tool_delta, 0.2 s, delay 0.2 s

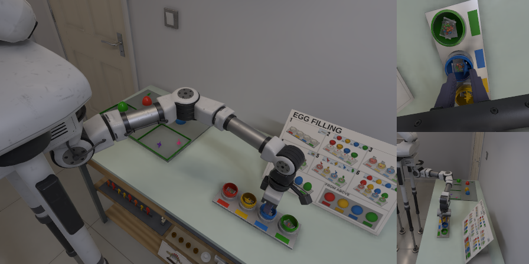R 267 683 433, 0 100 0, -56 0 -83, 24. Base. Camera 761, 3 65 76, 100 -5 0

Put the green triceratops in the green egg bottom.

R413464485500500481512 B500500500
